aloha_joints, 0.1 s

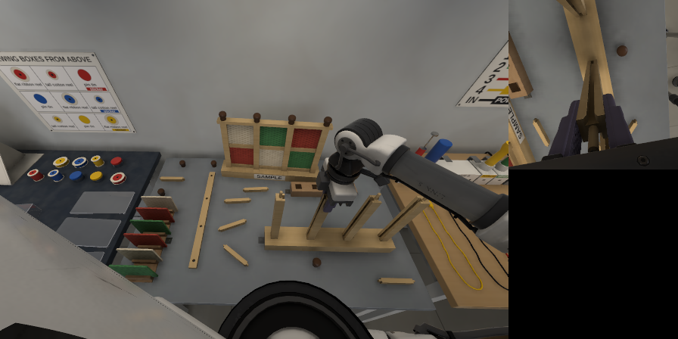R joints 68 100 -85 130 -79 87 -52, 603 -8 977, 1 1 -100, -91 -42 -1, 23. Torso joints 664. Base. Head 26 48. Camera 241 34 1454, 60 29 -74, 44 -90 0
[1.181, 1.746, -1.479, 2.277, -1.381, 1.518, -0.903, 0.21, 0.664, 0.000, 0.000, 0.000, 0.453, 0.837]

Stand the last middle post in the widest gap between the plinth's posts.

[1.180, 1.740, -1.496, 2.281, -1.399, 1.508, -0.900, 0.00, 0.664, 0.000, 0.000, 0.000, 0.452, 0.837]
